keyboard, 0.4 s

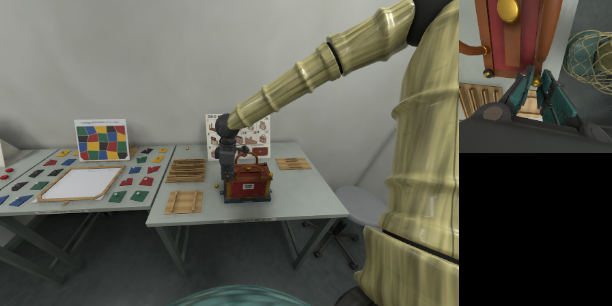R -8 471 478, 0 100 0, -12 0 -99, 17. Base. Camera 648, 0 59 80, 100 0 0

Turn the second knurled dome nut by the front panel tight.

> q28 z15
